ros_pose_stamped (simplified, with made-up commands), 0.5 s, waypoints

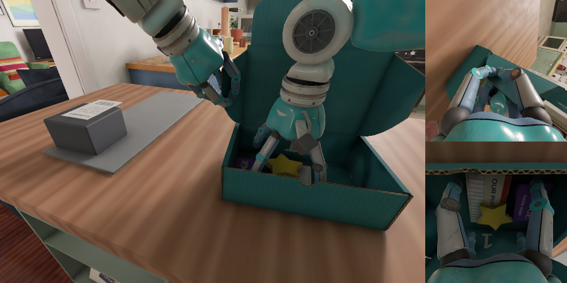R 471 7 884, 8 1 -100, 63 78 6, 126, tips 0 -73 123, 73 0 123, 0 72 123, -73 0 123. L 500 127 987, 55 -36 -75, 83 31 46, 1, tips 0 7 122, 7 0 122, 0 -8 123, -7 0 122. Base. Head 20 31. Camera 161 31 1104, 80 29 -52, 34 -94 0
right_pose: {position: {x: 0.4706, y: 0.0065, z: 0.8844}, orientation: {x: 0.334, y: 0.942, z: 0.019, w: 0.035}}
right_gripper: {position: 0.1261}
right_thumb: {thumb_x: 0.0000, thumb_y: -0.0729, thumb_z: 0.1228}
right_index: {index_x: 0.0730, index_y: 0.0000, index_z: 0.1234}
right_middle: {middle_x: 0.0000, middle_y: 0.0722, middle_z: 0.1230}
right_ring: {ring_x: -0.0728, ring_y: 0.0000, ring_z: 0.1231}
left_pose: {position: {x: 0.4997, y: 0.1270, z: 0.9874}, orientation: {x: 0.588, y: 0.728, z: 0.034, w: 0.350}}
left_gripper: {position: 0.0014}
left_thumb: {thumb_x: 0.0000, thumb_y: 0.0069, thumb_z: 0.1224}
left_index: {index_x: 0.0069, index_y: 0.0000, index_z: 0.1220}
left_middle: {middle_x: 0.0000, middle_y: -0.0079, middle_z: 0.1235}
left_ring: {ring_x: -0.0068, ring_y: 0.0000, ring_z: 0.1221}
base: {forward: 0.0000, left: 0.0000, turn_left: 0.000}
head: {pan: 0.351, tilt: 0.548}

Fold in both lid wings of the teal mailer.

right_pose: {position: {x: 0.4592, y: 0.0054, z: 0.8813}, orientation: {x: 0.331, y: 0.943, z: -0.001, w: -0.003}}
right_thumb: {thumb_x: 0.0000, thumb_y: -0.0728, thumb_z: 0.1226}
right_index: {index_x: 0.0731, index_y: 0.0000, index_z: 0.1233}
right_middle: {middle_x: 0.0000, middle_y: 0.0723, middle_z: 0.1229}
right_ring: {ring_x: -0.0727, ring_y: 0.0000, ring_z: 0.1232}
left_pose: {position: {x: 0.4993, y: 0.1270, z: 0.9880}, orientation: {x: 0.587, y: 0.728, z: 0.030, w: 0.352}}
left_gripper: {position: 0.0000}
left_thumb: {thumb_x: 0.0000, thumb_y: -0.0162, thumb_z: 0.1053}
left_index: {index_x: -0.0281, index_y: -0.0010, index_z: 0.0856}
left_middle: {middle_x: -0.0010, middle_y: 0.0241, middle_z: 0.0965}
left_ring: {ring_x: 0.0292, ring_y: -0.0010, ring_z: 0.0821}
base: {forward: 0.0002, left: 0.0000, turn_left: 0.000}
